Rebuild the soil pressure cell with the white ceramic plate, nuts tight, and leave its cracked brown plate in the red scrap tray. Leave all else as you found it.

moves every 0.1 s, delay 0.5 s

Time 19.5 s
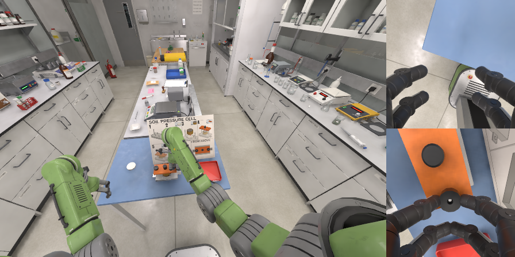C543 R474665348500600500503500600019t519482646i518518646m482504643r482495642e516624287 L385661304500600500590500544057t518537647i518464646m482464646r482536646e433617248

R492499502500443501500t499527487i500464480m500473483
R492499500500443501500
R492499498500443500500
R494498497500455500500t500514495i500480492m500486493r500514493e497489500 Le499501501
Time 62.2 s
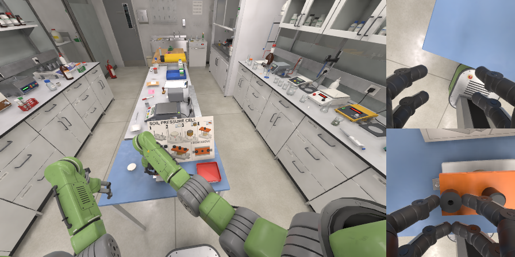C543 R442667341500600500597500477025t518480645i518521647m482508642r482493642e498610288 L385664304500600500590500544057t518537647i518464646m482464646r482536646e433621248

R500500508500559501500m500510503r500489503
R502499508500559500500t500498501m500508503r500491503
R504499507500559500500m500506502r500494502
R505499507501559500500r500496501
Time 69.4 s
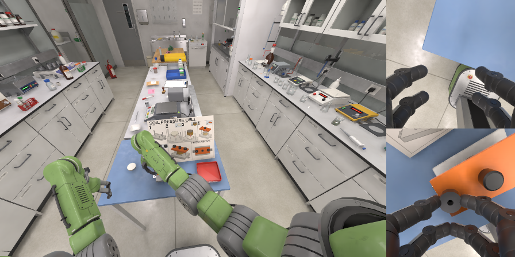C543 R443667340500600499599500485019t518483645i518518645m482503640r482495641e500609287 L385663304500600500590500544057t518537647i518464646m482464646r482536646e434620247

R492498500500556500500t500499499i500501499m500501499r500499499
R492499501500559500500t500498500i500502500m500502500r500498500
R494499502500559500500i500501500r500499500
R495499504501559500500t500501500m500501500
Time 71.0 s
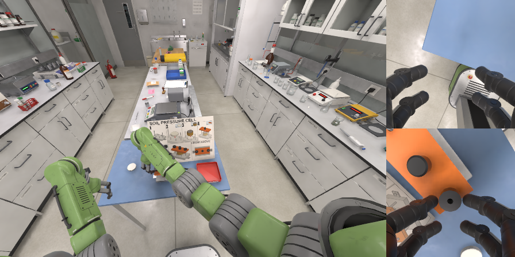C543 R440667347500600500430500428029t518478646i518523646m482521646r482479645e496609293 L385664304500600500590500544057t518537647i518464646m482464646r482536646e434621247

Rt501518492i500475489m500477490r500523490
Rt501535480i500454470m500456471r500543471
R500498499500497500500t500540474i500449461m500455464r500544464
R498498499500478500500t500534481i500456471m500470479r500530479
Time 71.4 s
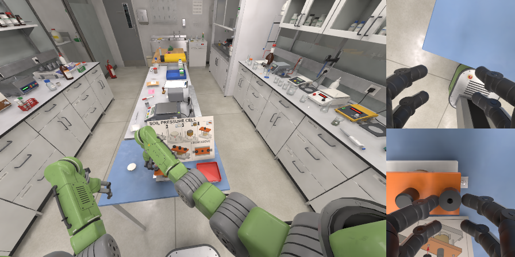C543 R444667349500600500400500503025t518480647i518521647m482519647r482481647e497612293 L385664304500600500590500544057t518537647i518464646m482464646r482536646e433621247

R494498498500455500500t500530484i500460476m500474484r500526484
R493497496500444500500t500533481i500455471m500471479r500529480
R493498495500442500500t500536478i500452466m500467475r500533475
R494498493500441500500t500538476i500450462m500464471r500536471
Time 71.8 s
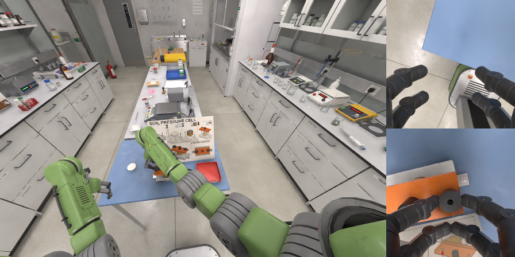C543 R444668349500600500400500508020t519482646i518518646m482505641r482495641e497612293 L385664304500600500590500544057t518537647i518464646m482464646r482536646e433621247

R496497492500442500500i500450463m500465472r500535472
R498498491500442500500t500537477i500451464r500534473
R500498490500442500500t500536477i500451465m500466473r500534474
R502497490500441500500
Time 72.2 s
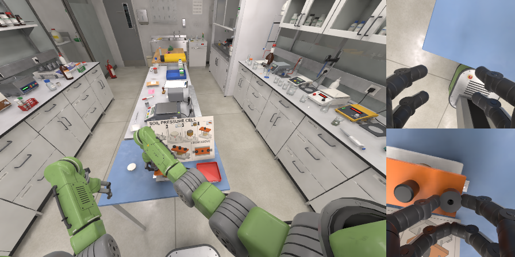C543 R441668348500600500417500445019t518483646i518518646m482505641r482495641e495609293 L385664304500600500590500544057t518537647i518464646m482464646r482536646e434621247

R503498491500441500500t499535478i500452466m500467474r500533475
R505498492500442500500
R507497492500442500500i501451465m500466474r500533474
R508497494500441500500t501536478i501450464m500466473r500534474
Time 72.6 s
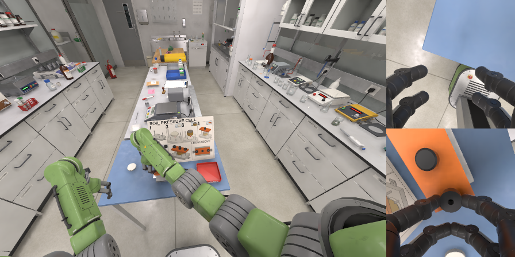C543 R439668345500600500489500401019t519483646i518518646m482505641r482495641e495609291 L385664304500600500590500544057t518537647i518464646m482464646r482536646e434621247

R509498496500441500500
R510497498500442500500
R510497499501444500500t500530483i500457473m500471479r500529479
R507497501501462500500t500512495i500481493m500488494r500512494
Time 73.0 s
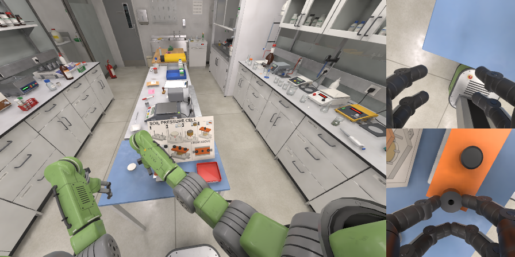C543 R440668341500600500569500428019t518483645i518518646m482505641r482495641e497610289 L385664304500600500590500544057t518537647i518464646m482464646r482536646e434621248

Rt499500500i500500501m500500501r500500501
R498497500500516500500t500499500i500501500m500501500r500499500
R494497499500542500500t500499499i500501499m500501499r500499499
R493498500500554500500t500499499i500501499m500501499r500499499
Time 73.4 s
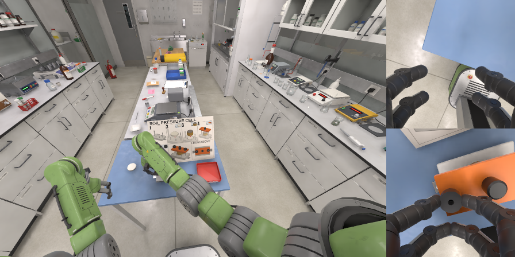C543 R444668340500600499600500507019t519483646i518518646m482505641r482495641e500610287 L385664304500600500590500544057t518537647i518464646m482464646r482536646e433621248

R493499501500556500500t500499501m500507505r500492505
R494500502500557500500t500515495i500475490m500486495r500513495
R495501503500554500500t500533483i500453471m500463475r500536475
R497500502501535500500t500543468i500443449m500452450r500549451
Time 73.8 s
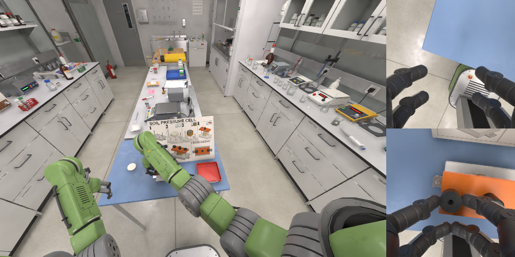C543 R444667340500600500599500511024t518481646i518521647m482507642r482493642e499610287 L385664304500600500590500544057t518537647i518464646m482464646r482536646e433621248

R499500500501514500500t500541470i500445453m500457457r500544458
Rt500540473i500446457m500457461r500543462
Rt501538475i500446458m500458463r500542464
R502499498500497501500r500541464
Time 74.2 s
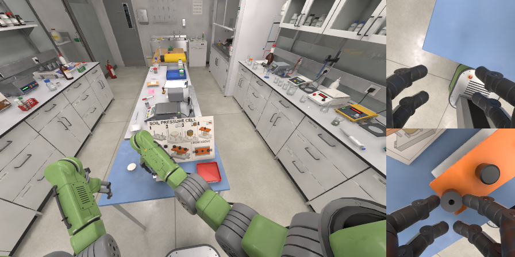C543 R440667341500600499574499433021t518482646i518519645m482505643r482494642e496610289 L385664304500600500590500544057t518537647i518464646m482464646r482536646e434621247

R503499497500479501500i500447459m500459463
R505499496500458500500t499537476i500448460m500459464r500540465
R507499496500447500500t499533480i500451466m500463470r500537471
R508499496500444500500t499536478i500448462m500460466r500540467
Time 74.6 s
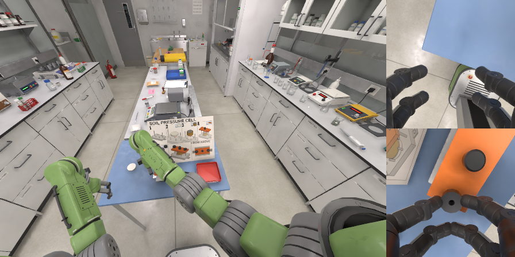C543 R440667342500600500558500418019t518484645i518519645m482504642r482496642e496610289 L385664304500600500590500544057t518537647i518464646m482464646r482536646e433621247

R508499498500444500500
R508499499500446500500t500530483i500455472m500466474r500534475
R506499499500463500500t500512495i500480492m500485492r500515492
R503499499500485500500t500499500i500499500m500500501r500501500
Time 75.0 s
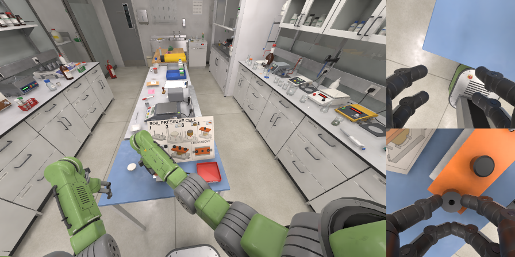C543 R441667341500600500586500449019t519484645i518519645m482504642r482496642e498610289 L385664304500600500590500544057t518537647i518464646m482464646r482536646e433621248

R500498499500508500500t500499500i500501500m500501500r500499500
R499498498500525500500t500501500i500494499m500500501r500499502
R498500498500533500500t500516494i500474490m500481491r500518492
R497500499501534501500t500530485i500457475m500464475r500535476
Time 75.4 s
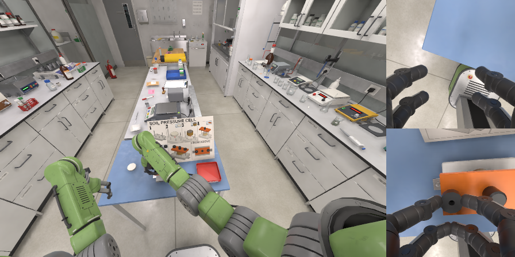C543 R444667340500600500597500524019t518484645i518519645m482505642r482495642e499609287 L385664304500600500590500544057t518537647i518464646m482464646r482536646e433621248

R498500499501522501500t500541472i500446456m500454455r500546455
R500500499500508500500t500540473i500448459m500456458r500544458
Rt501536477i500451465m500459465r500541465
Rt501530483i500457473m500464473r500535473
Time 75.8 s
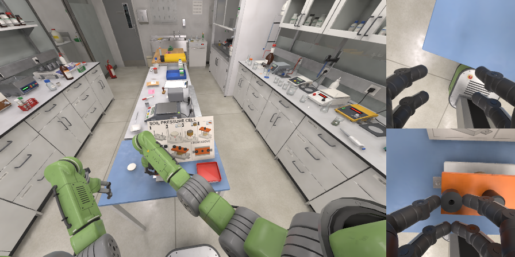C543 R444667340501600499600499506023t518481645i518520646m482507644r482493644e499610287 L385664304500600500590500544057t518537647i518464646m482464646r482536646e434621248

R502499499500498500500
R504500499500483500500t500526487i500463479m500470479r500530479
R506500499500467500500t499520491i500471486m500477486r500523486
R505499499500473500500t499515494i500477491m500483491r500517491
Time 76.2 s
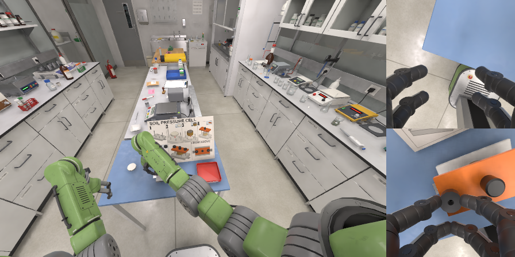C543 R442667340500600500598500479019t518483645i518518645m482504643r482496643e499610287 L385664304500600500590500544057t518537647i518464646m482464646r482536646e434621247

R502498500t500519492i500472488m500479488r500521488
R501496500t500519492i500473488r500521488
R501495499500500501500t500514495i500479492m500485493r500515493
R501496499t500513495i500480492m500486493r500514493
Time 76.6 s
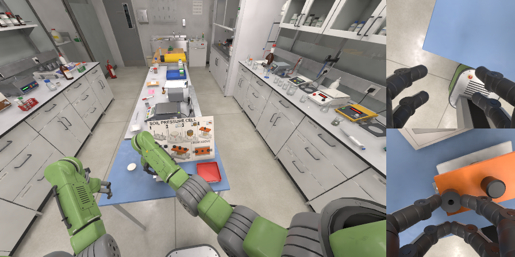C543 R443667340501600500600499504020t519483645i518519646m482505643r482495643e499610287 L385664304500600500590500544057t518537647i518464646m482464646r482536646e434621248

Ri500481493m500486493r500514493
Rt500513495m500487493r500513493
Ri500482493m500487494r500513494
R501499499t500512495m500488494r500512494e498504501
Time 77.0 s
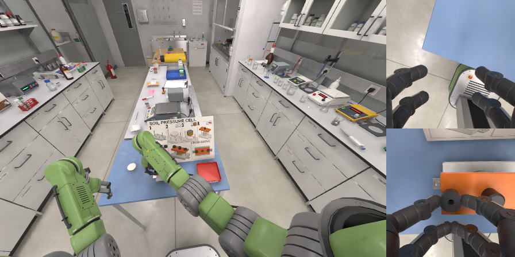C543 R444666340500600500599500514020t518483645i518519646m482505644r482495644e500610287 L385664304500600500590500544057t518537647i518464646m482464646r482536646e433621248

R501495499i500483494
R502491498
R510492487
R521500473t500512496
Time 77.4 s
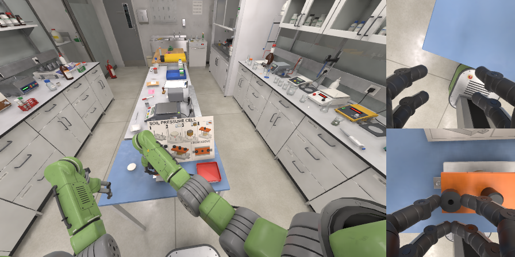C543 R444666340500600500599500514021t518482646i518519646m482505644r482494644e500610287 L385664304500600500590500544057t518537647i518464646m482464646r482536646e433621248

R529510464500501500500t500513495i501481493m500487493r500513493
R533520462t500516494i501478491m500483491r500517491
R537529470499501499500t500518492i501475489m500481489r500519489
R537535482499501499500t500520491i501472487m500478487r500522487
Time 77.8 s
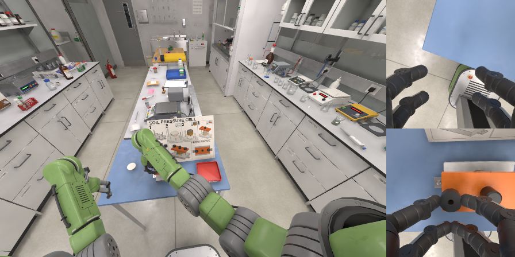C543 R444662339500600500599500514021t518482646i518519646m482505644r482494644e501610285 L385663304500600500590500544057t518537647i518464646m482464646r482536646e434620247

R530535493t500521490i501470486m500476486r500524486
R520532500t500515493i501477490m500483491r500517491
R511524502t500509496i501485495m500491496r500509496
R504516500i501485495
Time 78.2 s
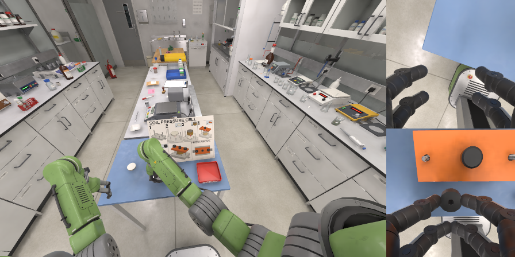C543 R456668325499600501599501513020t518483646i518519646m482505644r482495644e514622273 L385663304501600500590500544057t518537647i518464646m482464646r482536646e433620248

R501508499t500511496i501484494m500489495r500511495
Rt500512496i501483494m500488494
Rt500514495i501481493m500486493r500514493
Rt500516494i501478491m500483491r500517491
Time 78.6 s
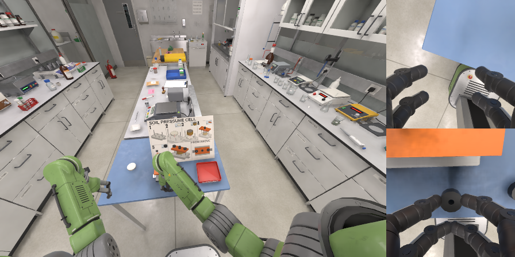C543 R467682323500600500599500512020t519483646i518519646m482505644r482495644e521629268 L385663304500600500590500544057t518537647i518464646m482464646r482536646e433620248

Rt500514494i501480492m500485492r500515492
R501500499t500505498i500492498m500494497r500506497
R501499499t500499500i500501500m500501500r500499500
Rt500499500m500501500r500499500
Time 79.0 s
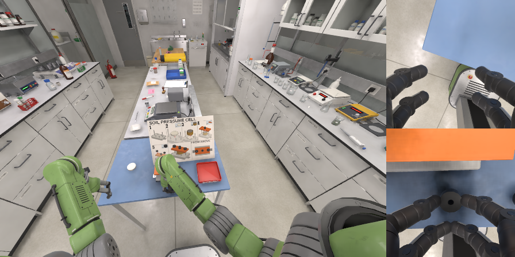C543 R467685323500600500599500512021t519482646i518519646m482505644r482494644e521630268 L385663305500600500590500544057t518537647i518464646m482464646r482536646e433620248

Rt500498500i500502500m500502500r500498500
R501499499t500498500i500502500m500502500r500498500
R501498499t500495500i500505500m500506500r500494500
R501491499t500492500i500507500m500516501r500484501
R501481499500501500500t500499500i500501500m500511501r500489501
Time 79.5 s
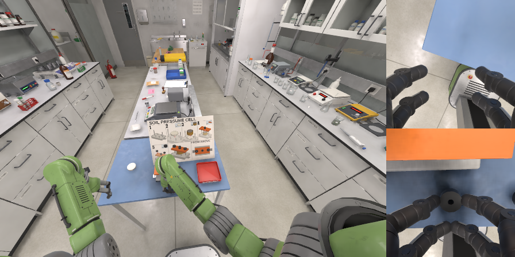C543 R467685323500600500599500512024t519481646i518521646m482507645r482493645e521630268 L385663304500600500590500544057t518537647i518464646m482464646r482536646e433620248

R501462500500502500500t500496500i500504500m500513501r500487501
R500447502500505500500m500508501r500492501
R495448511500523500500t500491500i500509500m500512501r500489501
R490460522499543499500t500487500i500513500m500514500r500486500
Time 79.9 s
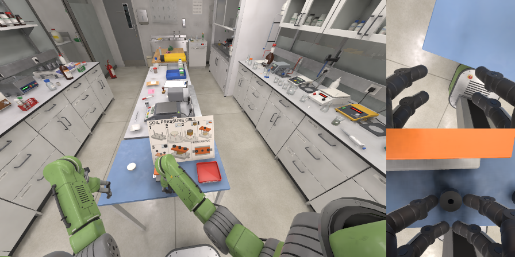C543 R468684323500600500599500512034t519475646i518525646m482514645r482486645e521629268 L385663304500600500590500544057t518537647i518464646m482464646r482536646e433620248

R487476528499554500500t500484500i500516500m500517500r500483500
R486489530500557500500m500513500r500487500
R486498529500557500500t500495500i500506500r500492500
R487502528501556500500
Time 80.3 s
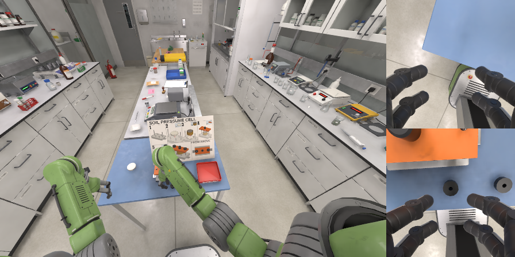C543 R466665325499600500600501496044t519470646i518530647m482527646r482473646e519622271 L385663305500600500590500544057t518537647i518464646m482464646r482536646e433620248

R490514523501548500500
R492525517501537501500
R496527509501521501500
R500522503t500503500i500498500m500498500r500503500
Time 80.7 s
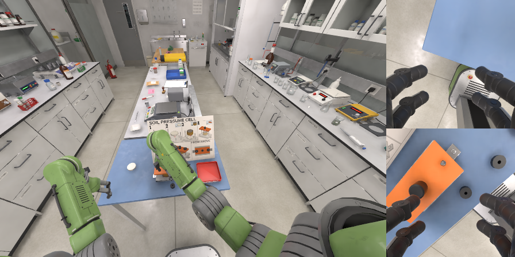C543 R460659338500600499564499423074t519455646i518545647m482543647r482457647e510617283 L385663304500600500590500544057t518537647i518464646m482464646r482536646e433620248

R501514499502501501500t500508500i500492500m500492500r500508500
R501507498t500512500i500488500m500488500r500512500
Rt500505500i500493500m500492500r500508500
Rt500521495i500470492m500470492r500530492
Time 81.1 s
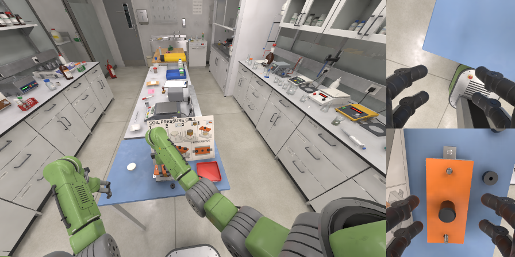C543 R456668346501600499514498401074t519455646i518545647m482544647r482455646e506619289 L385663304500600500590500544057t518537647i518464646m482464646r482536646e433620247

Rt500538485i500448475m500448475r500553475
Rt500549475i500437458m500437458r500564458
Rt500545478i500440464m500440464r500560463
Rt500541482i500444469m500444469r500556469
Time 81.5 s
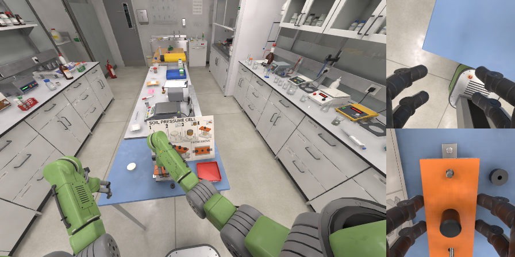C543 R456672346500600500512500401057t519464646i518537647m482537647r482463647e506621288 L385663304500600500590500544057t518537647i518464646m482464646r482536646e433620248

Rt500537485i500447474m500447474r500552474
Rt500535487i500450477m500450477r500549477
Rt500532489i500453480m500453480r500547480
R501493499i500454480m500454480r500546480
R501485499t500531489i500454481m500454481r500545481 L501499499501500501500
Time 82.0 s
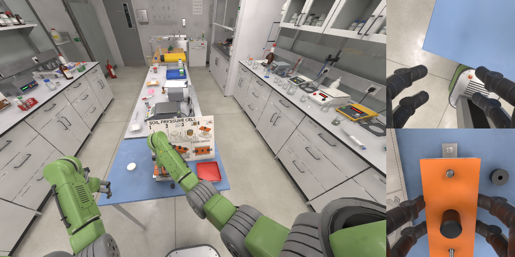C543 R456672346500600500513500401053t519466645i518535646m482535646r482466646e507621288 L385663304500600500590500544057t518537647i518464646m482464646r482536646e433620248

R501481499
R504480498 L503499500
R516483488 L513499506500498500500
R530488476 L526499513500495500500
R543497467 L541498521500493500500
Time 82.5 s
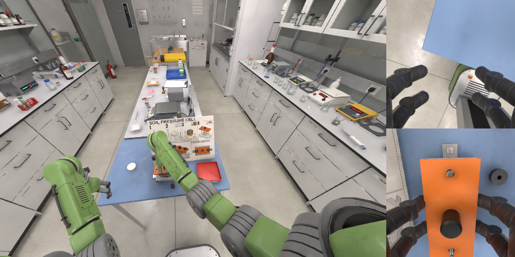C543 R456669346500600500513500401053t519466645i518535646m482535646r482466646e506620288 L385663304500600500590500544057t518537647i518464646m482464646r482536646e434620247

R552503462 L551497527500491500500
R555507459 L556498530500490500500
R554507458 L556498531500490500500
R553507459 L555498531501491499500
